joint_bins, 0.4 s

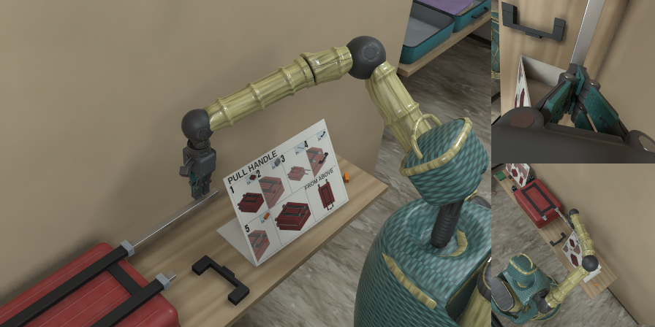R joints 130 5 64 89 -45 -72 -22, 667 201 232, -3 4 -100, 100 0 -3, 0. Torso joints 438. Camera -233 929 1412, 51 -52 -68, -70 -71 1

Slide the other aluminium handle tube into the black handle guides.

126 153 120 145 129 119 116 0 128
